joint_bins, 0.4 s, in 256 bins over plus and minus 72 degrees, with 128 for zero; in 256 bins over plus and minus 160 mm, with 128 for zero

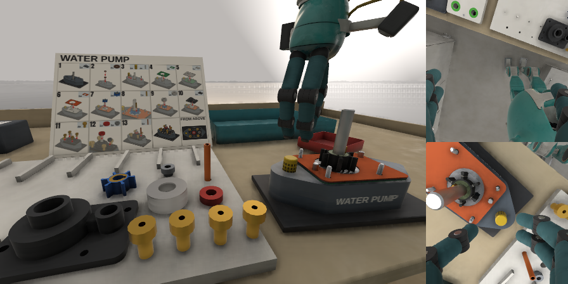R joints 79 89 -56 128 102 -91 -51, 352 -285 130, 0 -1 -100, -35 94 0, 45, tips 0 -31 145, 12 31 147, -12 31 147. L joints 138 85 -82 101 -51 115 -37, 344 275 398, 0 0 -100, 0 -100 0, 126, tips 0 75 145, 12 -74 147, -12 -74 147. Torso joints 472. Base. Head -29 18. Camera 190 -45 187, 83 -45 -31, -48 -88 0

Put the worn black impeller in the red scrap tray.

116 145 131 131 129 137 62 90 128 128 128 128 128 128 128 128 128 128 128 128 128 128 128 128 255 128 128 128 128 128 128 128 128 128 128 128 128 128 128 128
